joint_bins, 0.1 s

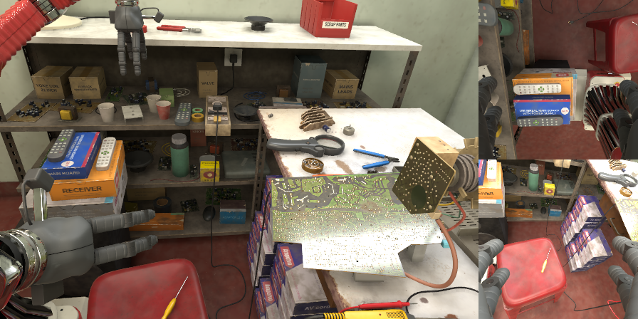R joints 54 45 0 121 98 -91 55, 516 -207 275, 28 78 -56, 96 -18 24, 117, tips 18 -67 147, 18 66 147, -18 66 147, -18 -66 147. L joints 161 63 -118 100 -63 107 -55, 483 389 352, 0 0 -100, 0 -100 0, 126, tips 18 74 147, 18 -74 147, -18 -74 147, -18 74 147. Torso joints 181. Camera 649 -573 629, 13 84 -53, 99 -12 5

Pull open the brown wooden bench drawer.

131 124 115 129 108 133 125 204 128 130 128 128 125 128 128 125 128 128 131 128 128 128 128 128 128 128 128 255 128 128 128 128 128 128 128 128 128 128 128 128 128
